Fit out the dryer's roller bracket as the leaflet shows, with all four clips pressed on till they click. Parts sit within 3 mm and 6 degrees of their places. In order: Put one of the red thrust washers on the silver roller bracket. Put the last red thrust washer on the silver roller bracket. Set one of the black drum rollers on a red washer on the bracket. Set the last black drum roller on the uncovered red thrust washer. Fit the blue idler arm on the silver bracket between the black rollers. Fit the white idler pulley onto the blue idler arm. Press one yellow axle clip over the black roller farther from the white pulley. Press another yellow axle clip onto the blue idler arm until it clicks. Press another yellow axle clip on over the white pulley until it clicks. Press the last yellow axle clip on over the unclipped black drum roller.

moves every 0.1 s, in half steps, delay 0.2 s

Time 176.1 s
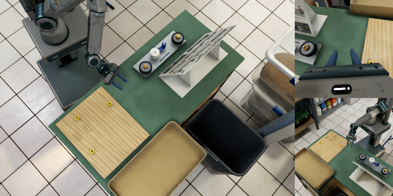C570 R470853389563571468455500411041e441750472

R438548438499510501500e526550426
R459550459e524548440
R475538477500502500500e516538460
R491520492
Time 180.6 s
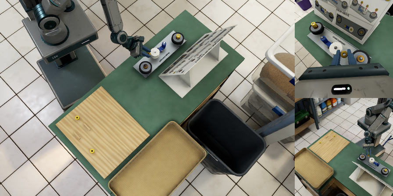C570 R510853443570571499498500400022e437749498

R547500564501486499500
R531498543500490500500
R515498519
hold
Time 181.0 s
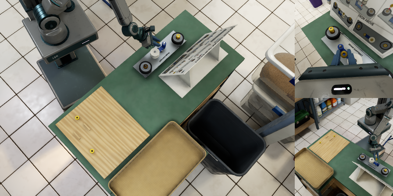C570 R523854460570571508512500401022e437752502

hold
hold
hold
hold
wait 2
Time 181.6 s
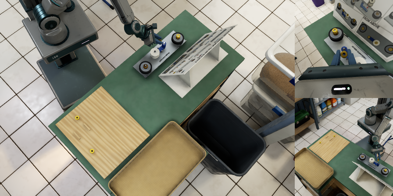C570 R525854462570571510514500401022e437752503

R514500502
R528500502
R533504503
R527506504
R517508502
R508508500
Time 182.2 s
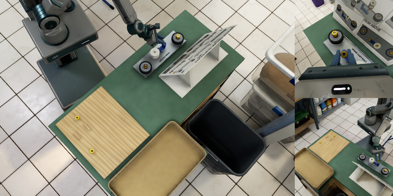C570 R530854463569571510514500401022e439754502

R503510500
R501510501
R500510500
R500508500
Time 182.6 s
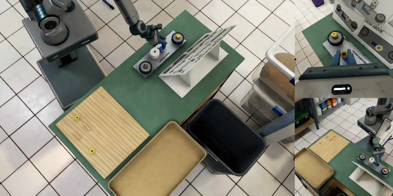C570 R532856463570571510514500401022e441756502

hold
hold
hold
R500504500
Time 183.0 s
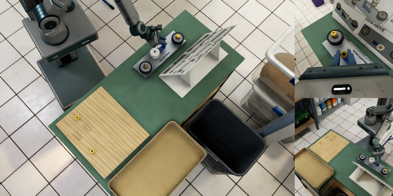C570 R532858463570571510514500401022e442757502

R500510500
R500514500e509514508
R499514499
R499516499
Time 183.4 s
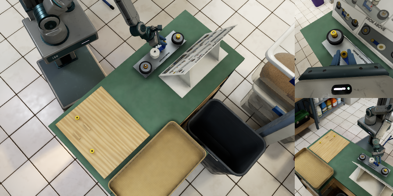C570 R532859463570571510514500401022e442758502

R499518499
hold
hold
R499512499
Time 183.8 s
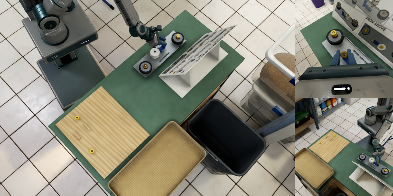C570 R532859463571570510514500401022e443759503

R499506499
R499500499
R499496499
hold
R499494499
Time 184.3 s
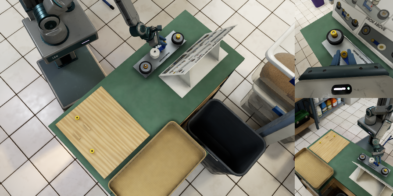C570 R532859463570571510514500401022e443759503

hold
hold
R499494499501500499515
hold
hold
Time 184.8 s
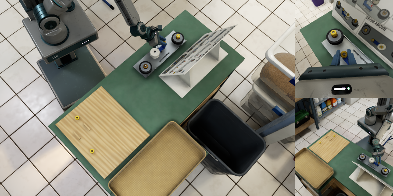C570 R532859463569571510514500401022e443758503

hold
R497496500
R493482496
R477472478500504500504
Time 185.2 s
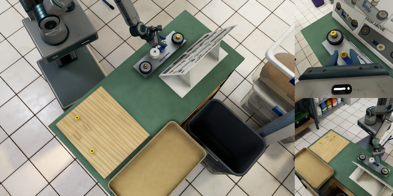C570 R532858463570571510514500401037e443758502

R452472455500512500500e476470496
R430482434500520500500
R419492426500522500500
R416500420499524501500e485478486
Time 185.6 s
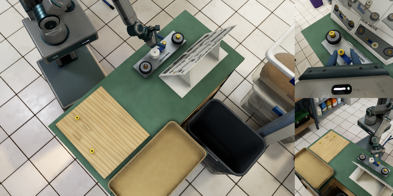C570 R527854458570571507510500401041e439754501

R414500419499524501500e490484488
R415500422500524500500e493488485
R414500419500524500500e495488479
R414502419501524501500e498490476
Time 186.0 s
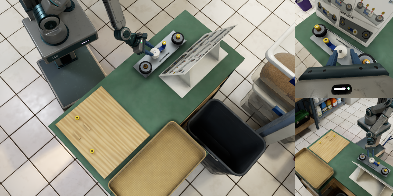C570 R510853443570571495494500400041e436749499

R415502422501522501500e501492473
R413502420500522500500e502494469
R414500419500522500500e506496464
R414500419499524501500
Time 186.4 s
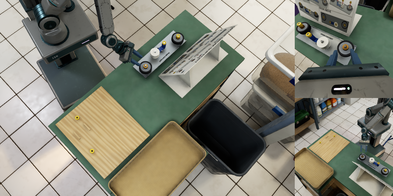C570 R493853427569571484477501403041e435747494

R413500420499524501500
R413500420500524500500
R413500420501522501500e511504447
R413500420501522501500
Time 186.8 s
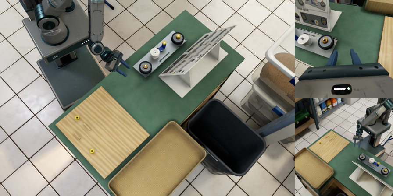C570 R475853410565571473462500408041e436746486

R412502422500524500500
R412500419500524500500
R413500420499524501500e507512435
R413500420499524501500e507516435
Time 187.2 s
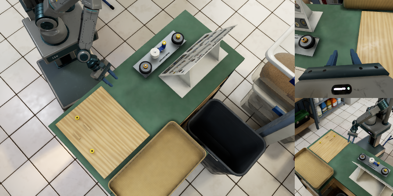C570 R457853394560571463447501415041e438747474

R412500422500522500500e502516431
R412500422500522500500e495514427
R410500420500524500500e492516427
R412502422500524500500e492518427
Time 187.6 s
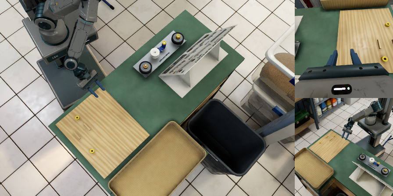C570 R439853378553571454434500425041e439749460

R412506422501524501500e492522424
R417520427501520501500e495534421
R430540437499514501500
R448550453499508501500
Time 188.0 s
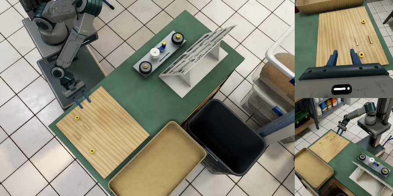C570 R420853362544572446423501437041e437753444

R468544473
R484528488500502500500
hold
hold
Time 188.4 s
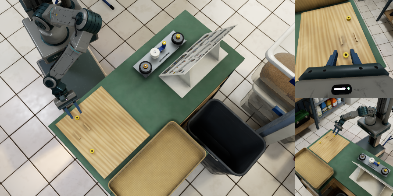C570 R409862351540572443418500442041e437763429

hold
R500500500
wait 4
R503514497
R504526496
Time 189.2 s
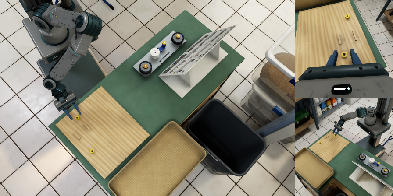C570 R408863351540572443418500443041e437764427

R504534493
R503532494e512532484
R503520497
R501508499
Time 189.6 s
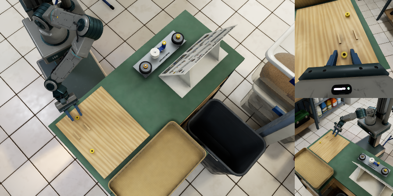C570 R409868350540572443418500443041e438767425

R500500500
hold
R500500500500500500460
hold
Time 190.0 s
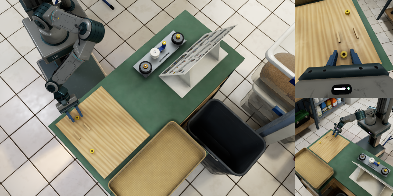C570 R409870350540572443418500443041e439770424

R500500500
hold
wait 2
R500484500
R501464501
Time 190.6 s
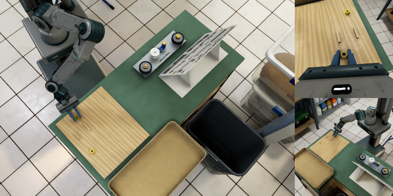C570 R409871350540572443418500443022e439771424

R506436508e488444538
R515418517500498500500e486430558
R542428540500490500500e491432574
R567452563500480500500e498446581
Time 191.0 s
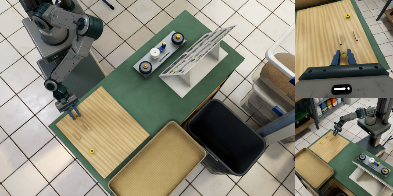C570 R410864350540572443418500443022e438764428

R585480578500474500500e508464579
R588494584500474500500e510476576
R588500584500474500500e512482575
R588500584500474500500e508484573
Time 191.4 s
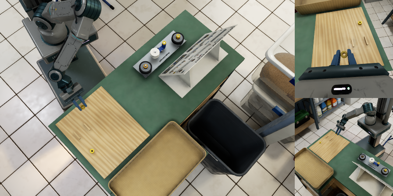C570 R422853361546572448425500433022e437753444

R588502584501476499500e506484572
R588502584501476499500e502486571
R587500585500474500500e499488571
R587500585500474500500e496490571
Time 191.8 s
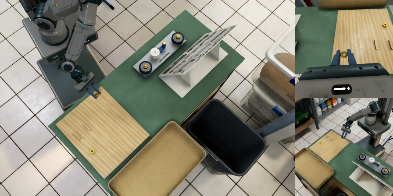C570 R440853379555572457438500421022e439749459

R587500585500476500500e493490568
R587500583500476500500e492492564
R586500584500476500500e490494560
R587500585501474499500e490496554
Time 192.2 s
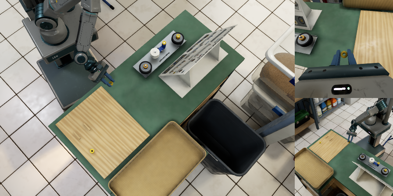C570 R458853396561572467453500412022e438747474

R587500585501474499500e490498551
R586500584500476500500e491500547
R584500586500476500500e493500543
R587500585500476500500e494504538
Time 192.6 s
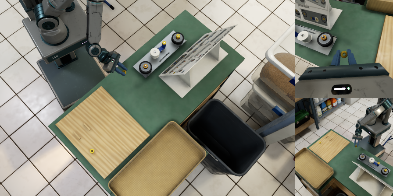C570 R476853413566572479470500405022e436746486

R586500584500474500500e497508535
R584500586500476500500
R581498583500476497500
R575500574501478499500
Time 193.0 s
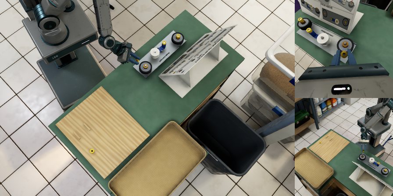C570 R494854431568572490486500401022e435747494

R557500557500482500500e506510514
R536500537500488500500e505508513
R517498519
hold
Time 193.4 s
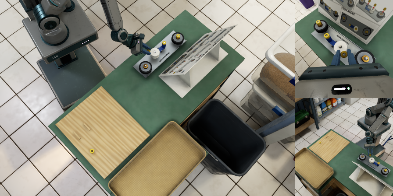C570 R509854446569572501501500400022e435748498

hold
R499500499
hold
hold
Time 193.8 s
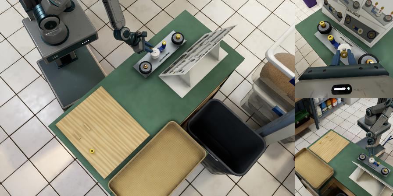C570 R512853448570572503504500400022e436749499

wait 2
R514500500
R527502501
R533506501
R528508502
R518508501
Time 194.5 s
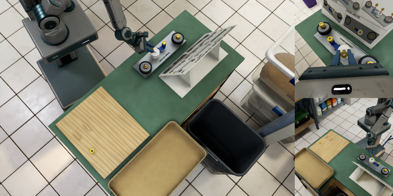C570 R514854448570572503504500400022e437750499

R508508500
R503508500
R500510500
R500510500
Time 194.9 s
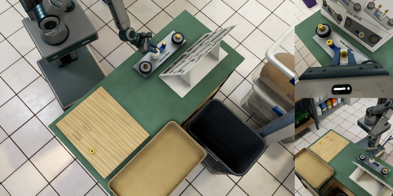C570 R518855449569572503504500400022e439752498

R499508499
R500506500
hold
R500504500
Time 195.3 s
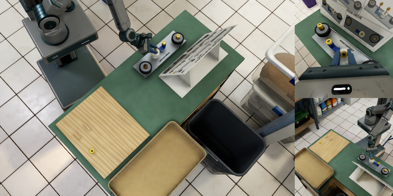C570 R518857449570572503504500400022e440754498

hold
hold
hold
R500506500
R500512500
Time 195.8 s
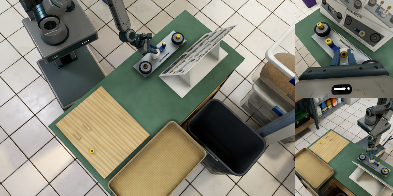C570 R518858449570572503504500400022e440754499

R500514500
R500514500
R500518500e510516510
R500520500
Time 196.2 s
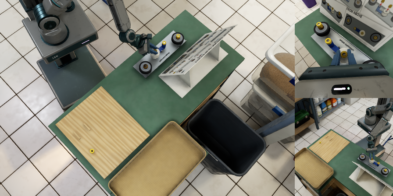C570 R519859449570571503504500400022e441755499

R500520500
hold
hold
hold
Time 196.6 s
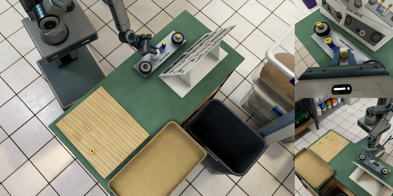C570 R518859449571571503504500400022e442756500

R499510501
R499504501
R497496503
R496490502
hold
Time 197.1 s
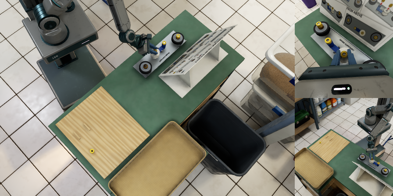C570 R518859449570571502504500400022e442756500

R499492499
hold
R499494499
R499496499501500499515
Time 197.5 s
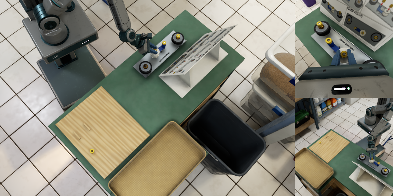C570 R518859449569572502504500400022e441755500

hold
hold
hold
R499498499
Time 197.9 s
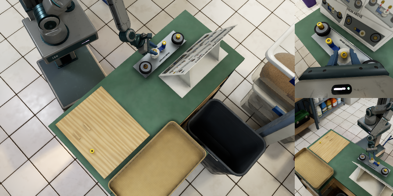C570 R518858449570572503504500400037e441754499

R496488496
R491476486500502500504
R475472457500510500500
R457478426500518500500e491482478
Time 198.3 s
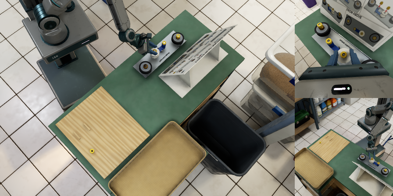C570 R518856448570572503504500400037e440754499

R445488407499522499500e499490475
R441496402499522499500e508498469
R441500400500522500500e512502462
R441502397500522500500e513504457
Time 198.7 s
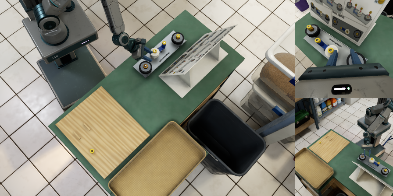C570 R509853433570571494491500400041e438750495

R439502398500522500500e513506454
R439500398499522499500e513506452
R439498398499522499500e511508450
R439500398500522500500e511510447
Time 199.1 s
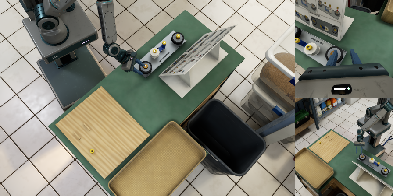C570 R496853412568571483476500403041e441750486

R439500398500522500500e511512445
R439500398500522500500e511512442
R439500398500522500500e510514440
R439500398499522499500e508516439
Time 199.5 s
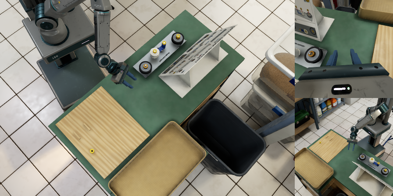C570 R484853392565571473461500408041e443752475

R439498398499522499500e507516438
R437500398500522500500e504518438
R438498397500522500500e501520435
R438500400499524499500e498520435
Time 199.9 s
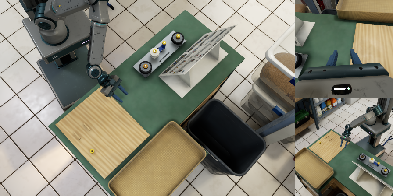C570 R472853371561570463448500415041e445755462

R438498400499524499500e496520435
R438500400499522499500e494524434
R437500398500522500500e491526434
R438500400500522500500e488526434
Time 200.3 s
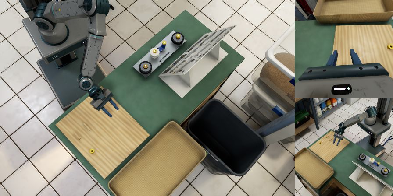C570 R459853350554570453435500424041e444759449

R438498400499522499500e484524435
R438500400499522499500e483528434
R437504401499524499500e481532435
R438510403499522501500e481538435
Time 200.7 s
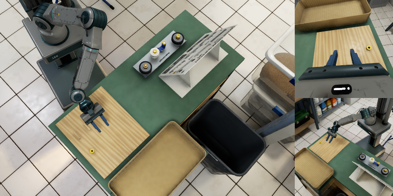C570 R446853329547569445424500435041e442764435

R447530414499518501500e481546435
R457548429500510500500e484556438
R472550454499506499500
R482538475
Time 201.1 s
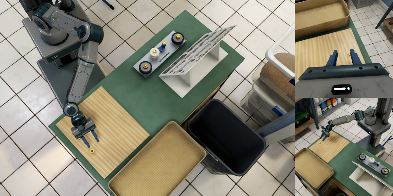C570 R434857310538570439416500446041e438772421

R494520492
hold
R500500500
hold
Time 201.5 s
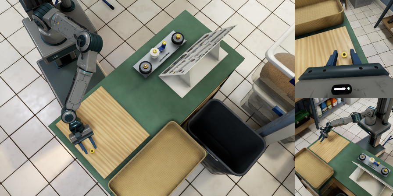C570 R431864305538569438415500448041e436780414

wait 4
R501514499
R504528496
R504536493
R504532493
